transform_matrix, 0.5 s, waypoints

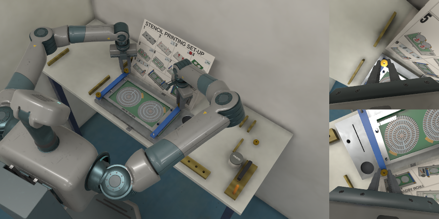R 630 -200 67, 0 1 -100, 63 78 1, 24. L 698 148 68, 0 1 -100, 52 -85 -1, 24. Base. Camera -203 -545 1339, 50 26 -83, 46 -89 0
right matrix: -0.780 0.626 0.004 0.630 0.626 0.780 0.005 -0.200 0.000 0.007 -1.000 0.067; gripper: 0.024
left matrix: 0.855 0.519 0.001 0.698 0.519 -0.855 0.009 0.148 0.006 -0.007 -1.000 0.068; gripper: 0.024
base: 0.000 0.000 0.000

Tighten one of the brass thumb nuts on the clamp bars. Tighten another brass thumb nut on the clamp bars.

right matrix: 0.224 0.975 0.006 0.630 0.975 -0.224 -0.001 -0.200 0.000 0.006 -1.000 0.068; gripper: 0.036
left matrix: 0.839 -0.544 0.008 0.697 -0.544 -0.839 0.003 0.146 0.005 -0.007 -1.000 0.069; gripper: 0.036
